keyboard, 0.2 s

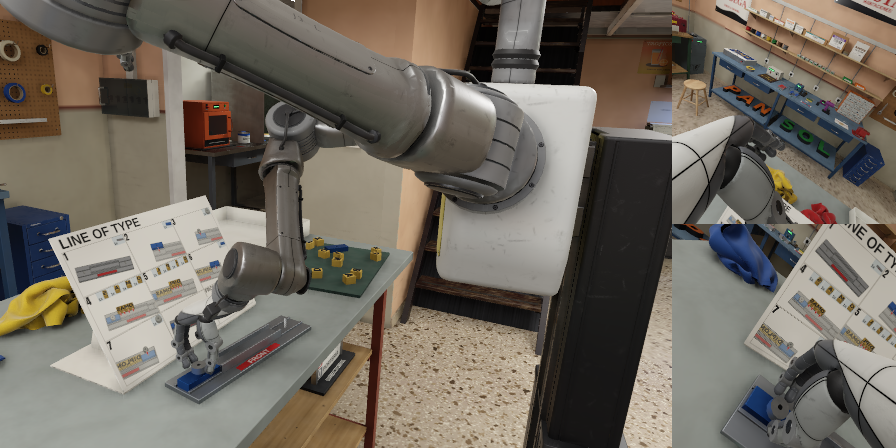R -229 495 781, 0 100 1, -87 0 50, 30, tips 15 28 134, 26 74 135, 6 74 136, -11 44 70. L -270 -46 822, -18 57 80, 95 -11 29, 104, tips 9 10 133, 25 -112 135, 6 -113 135, -11 -113 131. Base. Camera 542, 1 27 96, 100 -4 0

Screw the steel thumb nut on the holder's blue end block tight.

R> d1 q23
